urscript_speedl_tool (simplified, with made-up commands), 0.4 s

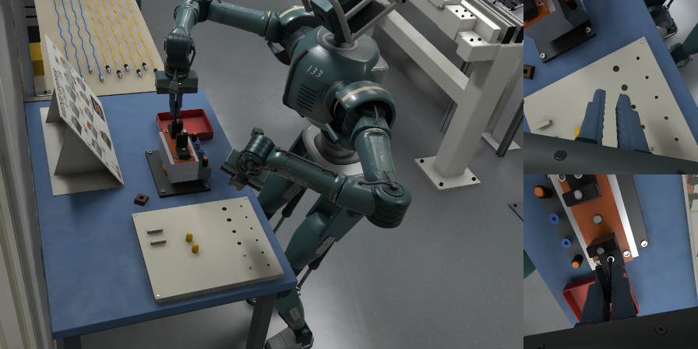R -114 986 1389, 0 100 0, -97 0 -24, 5. L 70 999 1123, -16 88 45, 91 31 -27, 14. Base. Camera 1155, 9 65 76, 99 -13 0

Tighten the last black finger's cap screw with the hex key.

right: speedl(in_tool([0.000, 0.000, -0.026, 0.01, -0.01, -1.19]), a=5)
right: rq_move(255)
left: speedl(in_tool([0.000, 0.000, 0.000, 0.00, 0.00, 0.00]), a=5)
left: rq_move(223)
set_base([0.000, 0.000, 0.000])
